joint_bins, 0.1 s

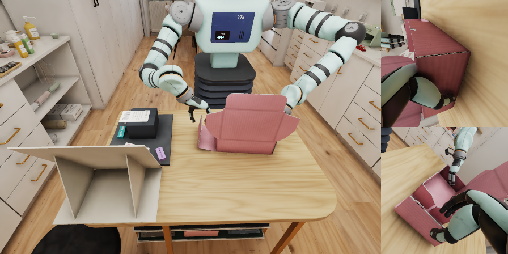R joints 39 35 -17 94 109 -108 -14, 483 -165 102, 0 1 -100, 10 99 1, 34, tips 13 17 104, 18 63 105, 3 64 105. L joints 81 52 -111 102 -13 -21 57, 516 114 21, 67 2 -75, 1 100 3, 6, tips 14 -32 104, 18 -50 104, 3 -51 104. Torso joints 278. Base. Camera 1079 -215 565, -77 2 -64, 3 100 0

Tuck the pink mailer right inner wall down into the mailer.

127 125 126 125 122 127 127 104 128 127 128 128 128 128 128 127 128 128 128 128 128 128 128 128 0 128 128 128 128 128 128 128 128 128 128 128 128 128
